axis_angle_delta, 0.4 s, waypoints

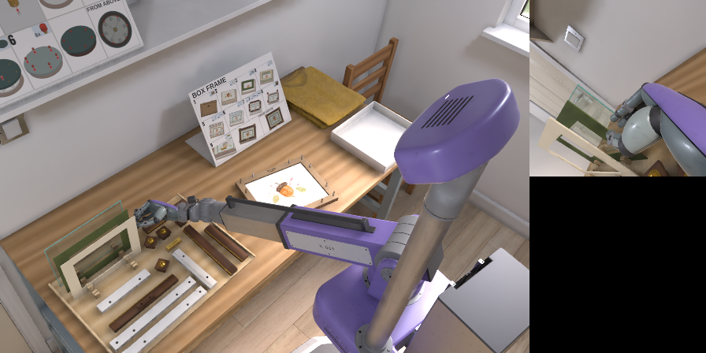R 707 429 109, -19 98 0, 98 19 2, 13, tips 15 33 122, 21 62 123, 4 61 123, -12 63 119, -28 64 108. Base. Camera -267 744 1390, 52 -44 -73, -59 -80 6

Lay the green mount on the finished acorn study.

position: -0.7 3.1 0.2; gripper: 1.4; thumb: 0.0 0.0 0.0; index: 0.0 0.0 0.0; middle: 0.0 0.1 0.1; ring: 0.0 0.0 0.0; little: 0.0 0.1 0.0
base: 0.0 0.0 0.0
